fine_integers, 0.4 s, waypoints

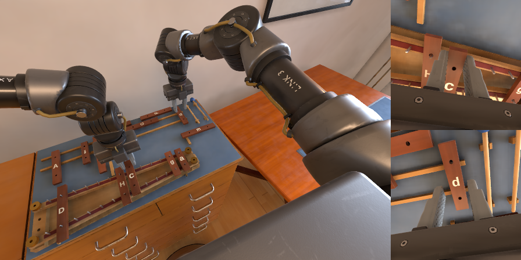R 667 -185 1016, 0 0 -100, 9 -100 0, 33. L 462 65 1032, 0 1 -100, 7 -100 -1, 23. Base. Camera 122 -32 1522, 60 -25 -76, -39 -92 0
66730,-18537,101551,-31338,-1372,40,3272,46187,6456,103168,-31333,-1116,-1,2270,0,0,0

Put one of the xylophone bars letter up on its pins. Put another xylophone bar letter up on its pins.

66716,-18343,101330,-31381,-1347,7,3271,46211,6560,103136,-31442,-1096,-16,0,5,0,-3
